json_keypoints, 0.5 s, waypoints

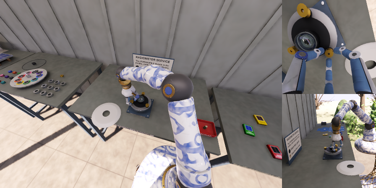R 432 370 94, 6 -11 -99, -51 85 -13, 31, tips 0 -23 146, 20 11 147, -21 12 147. Base. Head 17 48. Camera 15 173 672, 64 19 -74, 29 -96 0
{"arm": {"points": [425.4, 383.3, 213.0, 445.2, 348.0, 97.2, 419.5, 391.3, 90.7], "thumb": [0.0, -23.1, 146.3], "index": [20.5, 11.5, 146.7], "middle": [-20.6, 11.6, 146.7]}, "base": [0.0, 0.0, 0.000], "head": [0.289, 0.839]}

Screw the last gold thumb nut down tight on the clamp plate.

{"arm": {"points": [426.5, 383.3, 209.7, 458.3, 372.0, 91.8, 407.5, 365.9, 89.8], "thumb": [0.0, -23.2, 146.3], "index": [20.4, 11.4, 146.7], "middle": [-20.5, 11.6, 146.7]}, "head": [0.287, 0.839]}
